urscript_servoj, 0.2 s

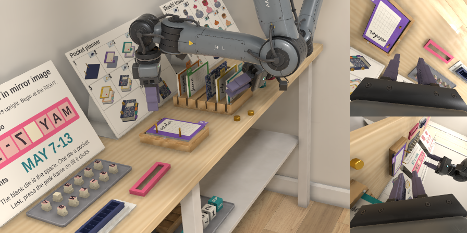R joints 2 38 -91 97 31 13 74, 189 32 112, 49 84 -23, -37 44 82, 19. L joints -20 1 4 122 10 -102 13, 309 282 161, 0 0 -100, -43 90 0, 42. Torso joints 691. Base. Camera -454 1442 770, 47 -77 -43, -87 -48 -9
servoj([0.0311, 0.6569, -1.5929, 1.6886, 0.5379, 0.2236, 1.2900]) # right
rq_move(203) # right
servoj([-0.3565, 0.0095, 0.0622, 2.1333, 0.1665, -1.7789, 0.2275]) # left
rq_move(141) # left
set_torso([0.691])
set_base([0.000, 0.000, 0.0000])

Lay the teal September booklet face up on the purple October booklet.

servoj([0.1319, 0.8399, -1.6492, 1.8725, 0.4330, 0.1621, 1.1325]) # right
servoj([-0.3564, 0.0104, 0.0610, 2.1331, 0.1664, -1.7788, 0.2289]) # left
set_base([0.000, 0.000, -0.0003])
